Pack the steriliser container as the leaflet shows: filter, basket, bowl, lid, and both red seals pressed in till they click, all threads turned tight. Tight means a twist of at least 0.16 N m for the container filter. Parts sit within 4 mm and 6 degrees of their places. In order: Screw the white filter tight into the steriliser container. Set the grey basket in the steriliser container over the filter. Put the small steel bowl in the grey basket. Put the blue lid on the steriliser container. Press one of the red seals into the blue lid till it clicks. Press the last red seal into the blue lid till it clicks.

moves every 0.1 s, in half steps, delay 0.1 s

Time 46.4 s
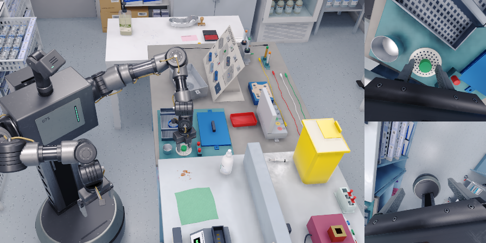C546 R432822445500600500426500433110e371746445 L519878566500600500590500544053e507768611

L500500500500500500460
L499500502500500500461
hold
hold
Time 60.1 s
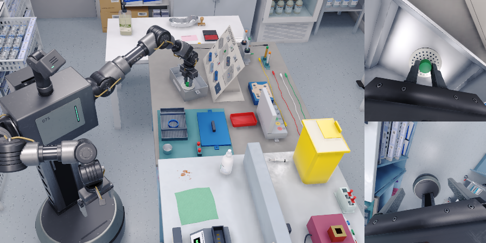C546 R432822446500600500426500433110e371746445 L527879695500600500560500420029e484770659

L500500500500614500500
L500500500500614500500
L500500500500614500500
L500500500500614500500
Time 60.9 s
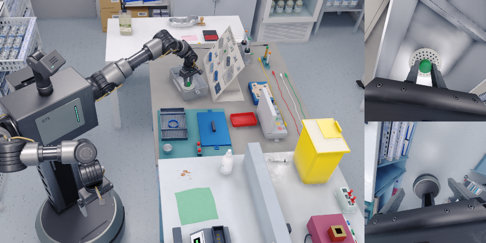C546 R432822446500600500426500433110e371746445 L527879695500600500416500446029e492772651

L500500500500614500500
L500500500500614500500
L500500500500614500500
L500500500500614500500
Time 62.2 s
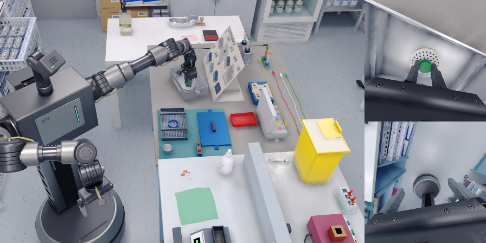C546 R432822445500600500426500433110e371746445 L527879695500600500447500585031e497780645

hold
L498500499500498500500
L498498499500472500500
L500498500500438500500
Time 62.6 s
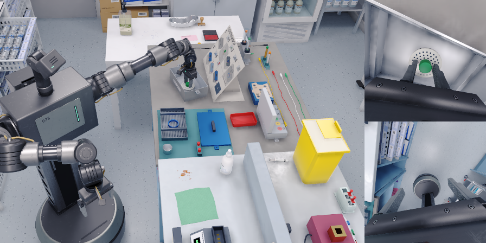C546 R432822446500600500426500433110e371746445 L527879695500600500446500584039e497780645

L499498502500410500500
L497500501500394500500
L498500499500388500500
L500498500500386500500
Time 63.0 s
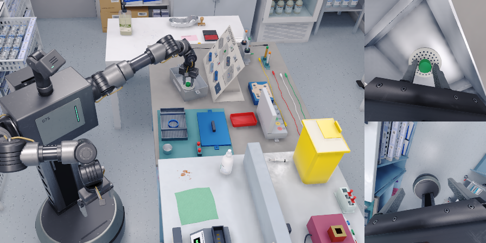C546 R432822446500600500426500433110e371746445 L527879695500600500405500532039e496777647

L500498500500386500500
L500500500500388500500
L500500500500386500500
L500498500500384500500
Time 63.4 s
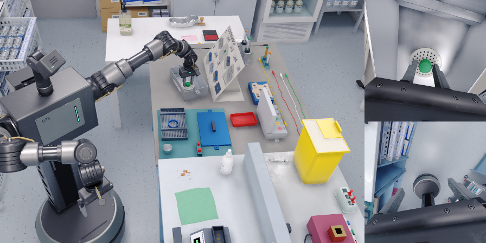C546 R432822445500600500426500433110e371746445 L527879695500600500412500453039e493774650

L500498500500386500500
L498500499500386500500
L498500499500388500500
L500500500500386500500
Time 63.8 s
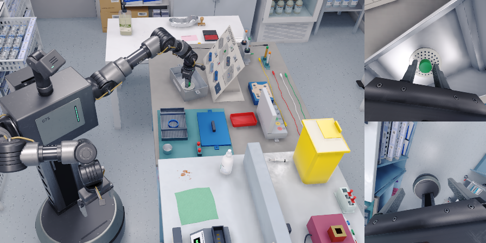C546 R432822446500600500426500433110e371746445 L527879695500600500475500403039e489771654

L500498500500386500500
L500498500500384500500
L500498500500384500500
L500500500500386500500
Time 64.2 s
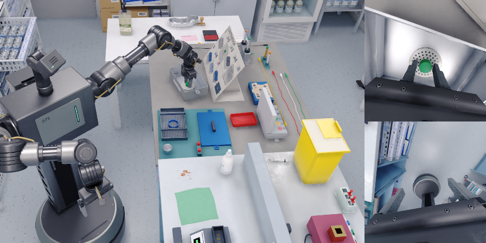C546 R432822446500600500426500433110e371746445 L527879695501600499554499416039e485770658

L500500500499386502500
L500500500499388502500
L500500500500386500500
L500500500502386501500
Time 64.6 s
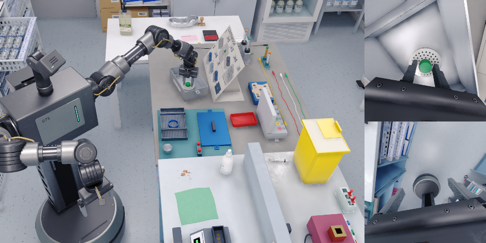C546 R432822446500600500426500433110e371746445 L527879695501600499599499483039e481771662

L498500499500386500500
L498500499500388500500
L500500500500396500500
L500500500499410502500
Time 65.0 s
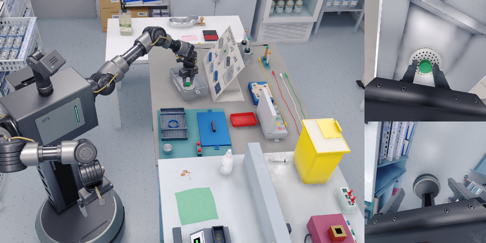C546 R432822446500600500426500433110e371746445 L527879695501600500580499560039e478774666

L500500500499440502500
L500498500500474500500
L500498500
L498498499500500500461
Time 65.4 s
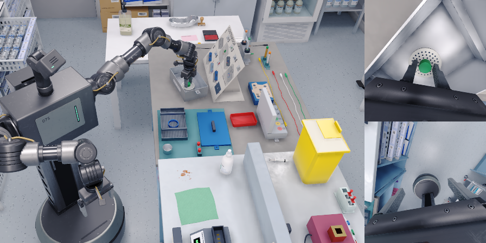C546 R432822446500600500426500433110e371746445 L527879695500600500554500584039e477776667

hold
L500500500
hold
hold
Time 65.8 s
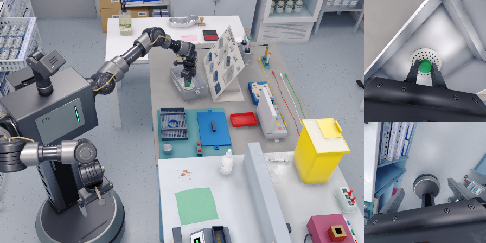C546 R432822445500600500426500433110e371746445 L527879695500600500554500584029e477776667

hold
L500500500500504500500
L500500500500536500500
L500500500500578500500
L500500500500606500500
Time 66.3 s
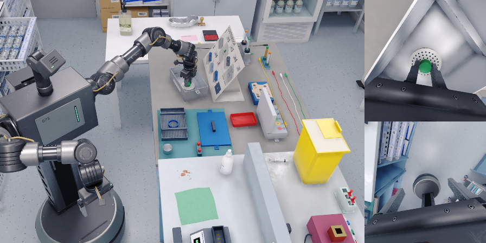C546 R432822446500600500426500433110e371746445 L527879695500600500568500574029e477775667

L500500500500612500500
L500500500500612500500
L500500500500614500500
L500500500500614500500
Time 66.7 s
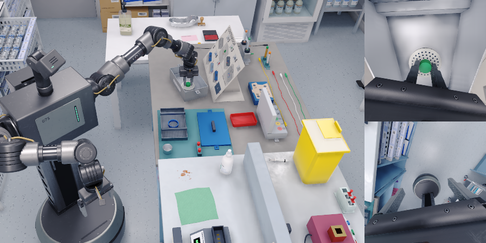C546 R432822446500600500426500433110e371746445 L527879695500600500600500502029e480772664

L500500500500614500500
L500500500500616500500
L498500499500614500500
L498500499500614500500e522498476
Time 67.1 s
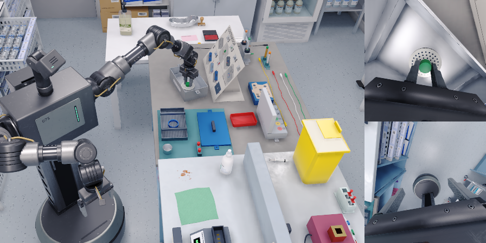C546 R432822445500600500426500433110e371746445 L527879695500600500569500428029e483771660

L498500499500614500500
L498500499500614500500
L498500499500614500500
L498500499500614500500
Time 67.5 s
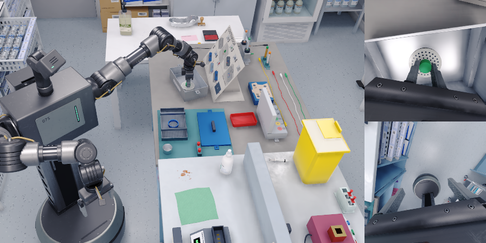C546 R432822446500600500426500433110e371746445 L527879695500600500494500400029e487770655

L497500501500614500500
L499500502500612500500
L499500502500614500500
L499500502500614500500
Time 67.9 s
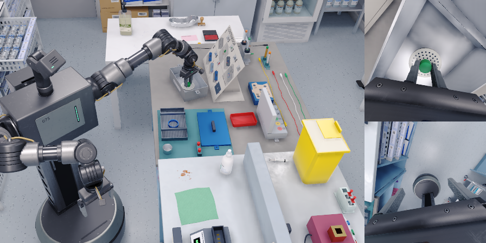C546 R432822445500600500426500433110e371746445 L527879695500600500423500436029e491772652

L499500502500614500500
L499500502500614500500
L499502502500614500500
L499502502500614500500
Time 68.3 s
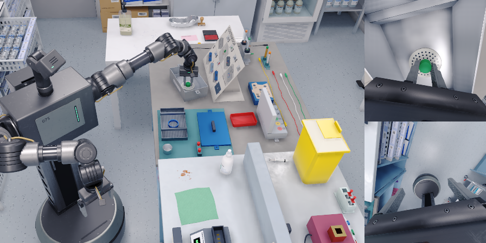C546 R432822445500600500426500433110e371746445 L527879695500600500401500514029e494775648

L499502502500614500500
L499502502500610500500
L500502500500606500500
L500502500500574500500
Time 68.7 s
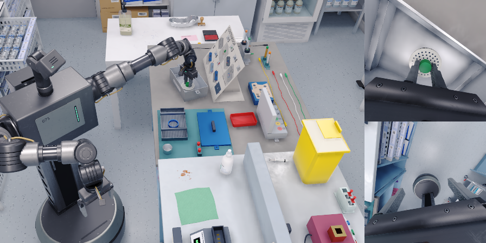C546 R432822445500600500426500433110e371746445 L527879695500600500442500581029e497779646

L500502500500534500500
hold
hold
L499502502500498500510
hold
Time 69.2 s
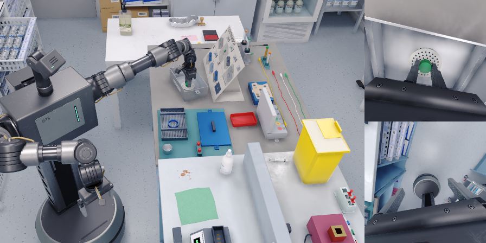C546 R432822445500600500426500433110e371746445 L527879695500600500464500593029e498781645

hold
hold
L501498498500496500500
L501498498500464500500
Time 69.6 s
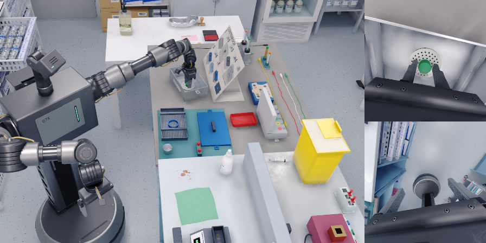C546 R432822446500600500426500433110e371746445 L527880695500600500463500593039e498781645

L500496500500424500500
L499498502500398500500
L500498500500388500500
L500500500500386500500
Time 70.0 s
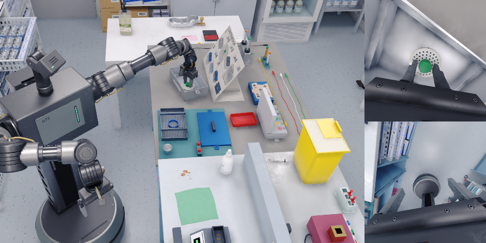C546 R432822445500600500426500433110e371746445 L527879695500600500426500567039e496779647

L500498500502384501500
L498498499502386501500
L500498500500388500500
L500500500500388500500
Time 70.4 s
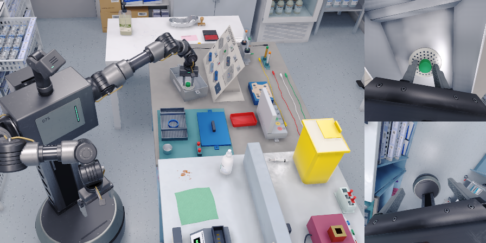C546 R432822446500600500426500433110e371746445 L527879695499600500400499490039e494775649

L500500500500386500500
L500500500500386500500
L500500500500386500500
L498500499502386501500
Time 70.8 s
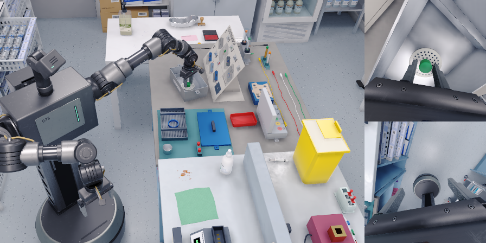C546 R432822446500600500426500433110e371746445 L527879695500600499439499421039e490772653

L498498499502386501500
L500498500500386500500
L500498500500386500500
L500500500500388500500
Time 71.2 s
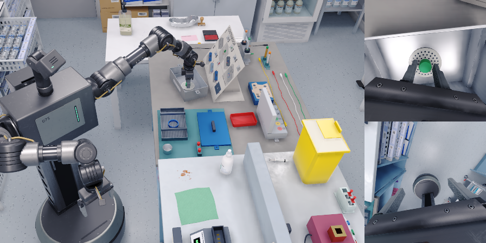C546 R432822445500600500426500433110e371746445 L527879695500600499517499402039e486770657

L500500500502386501500
L500500500502386501500
L500500500500386500500
L500500500500386500500
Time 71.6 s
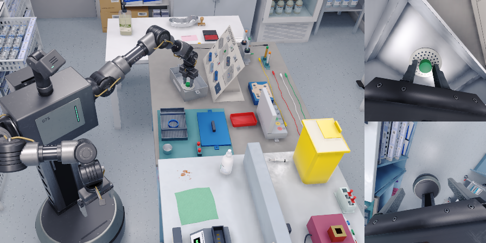C546 R432822446500600500426500433110e371746445 L527879695500600500584500445039e483771660

L500498500500386500500
L500498500500388500500
L500500500500392500500
L498500499500426500500
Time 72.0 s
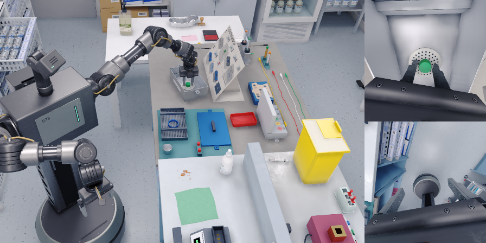C546 R432822446500600500426500433110e371746445 L527879695501600500597499524039e479773665

hold
L500500500500494500500
L500500500500500500461
hold
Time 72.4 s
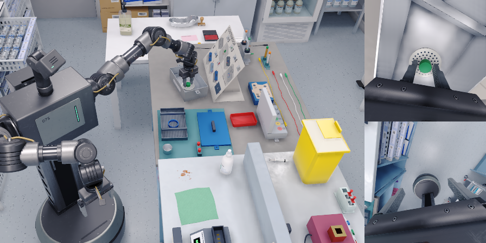C546 R432822446500600500426500433110e371746445 L527879695501600500584499554039e478774666

hold
hold
L500500500500504500500
L500500500500534500500
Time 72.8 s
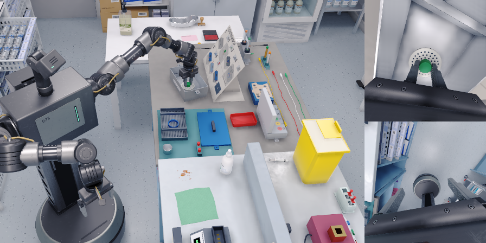C546 R432822446500600500426500433110e371746445 L527879695501600500584499554029e478774666

L500500500500574500500e515488482
L500500500500602500500
L500502500502612501500
L500502500502612501500
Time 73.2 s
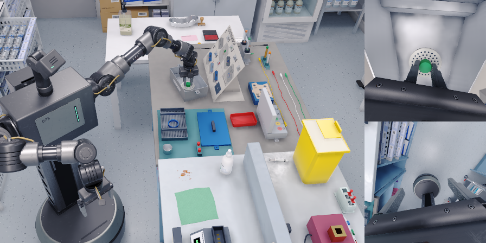C546 R432822445500600500426500433110e371746445 L527879695501600500599499512029e480772663

L500502500500614500500
L500502500500614500500
L500504500500614500500
L500504500500612500500
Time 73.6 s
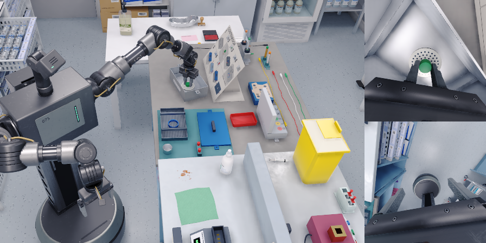C546 R432822445500600500426500433110e371746445 L527879695500600500576499435029e484771659

L500504500500614500500
L500506500500616500500
L500506500500614500500
L500506500500610500500
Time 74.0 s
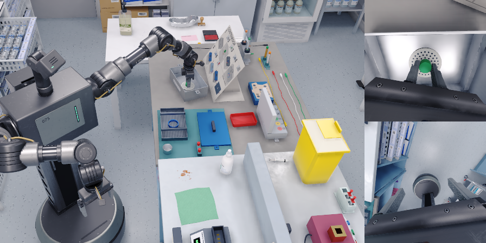C546 R432822445500600500426500433110e371746445 L527879695500600499505499400029e487771655

L500506500500604500500
L500508500500582500500
L500508500500558500500
L500508500500540500500
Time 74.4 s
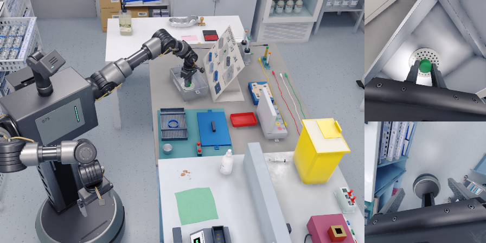C546 R432822445500600500426500433110e371746445 L527879695500600500437499422029e491773652

L500508500500536500500
L500508500500534500500
L500508500500534500500
L500508500500528500500
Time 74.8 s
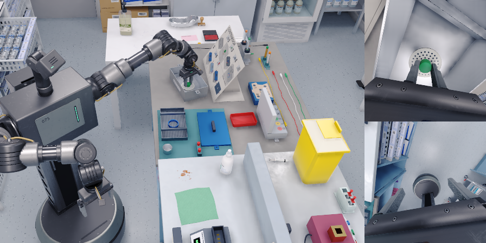C546 R432822445500600500426500433110e371746445 L527879695499600500418499443029e492773651

L500502500500498500500
hold
hold
hold
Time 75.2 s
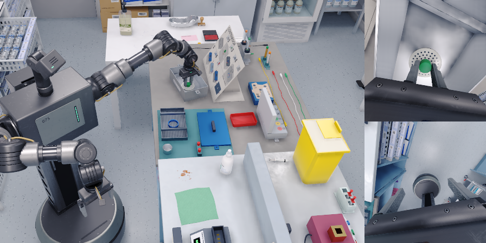C546 R432822446500600500426500433110e371746445 L527879695499600500414499448029e492773650

hold
L502502501500498500517
hold
hold
hold
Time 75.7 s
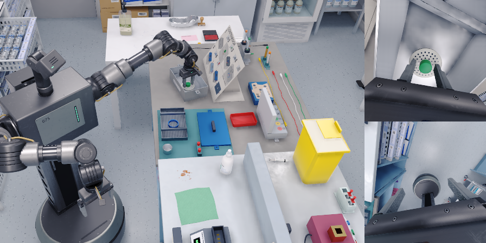C546 R432822446500600500426500433110e371746445 L527880695499600500415499448046e492774651

L498496499500498500500
L498480499
L500456500
L498430495
L495408485
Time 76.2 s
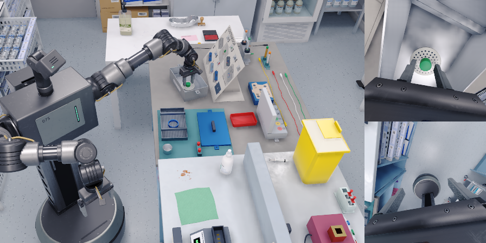C546 R432822446500600500426500433110e371746445 L527876695499600500415499447046e492771650

L489406466500496500500
L484420447500492500528
L483448438500482500500
L485470439500470500500
